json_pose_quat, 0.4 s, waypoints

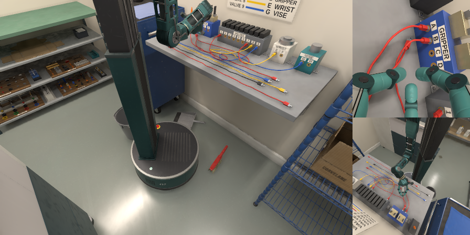R 231 383 957, 19 79 -58, 91 8 41, 17, tips 0 -17 152, 14 8 153, -14 8 152. Base. Camera 162 -794 1391, -5 69 -72, 100 4 -3
{"arm": {"position": [0.231, 0.383, 0.957], "rotation": [0.178, -0.534, -0.712, -0.419], "gripper": 0.017, "thumb": [0.000, -0.017, 0.152], "index": [0.014, 0.008, 0.153], "middle": [-0.014, 0.008, 0.152]}, "base": [0.000, 0.000, 0.000]}

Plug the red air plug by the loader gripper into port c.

{"arm": {"position": [0.224, 0.389, 0.896], "rotation": [0.192, -0.517, -0.722, -0.418], "thumb": [0.000, -0.017, 0.153], "middle": [-0.015, 0.009, 0.152]}}
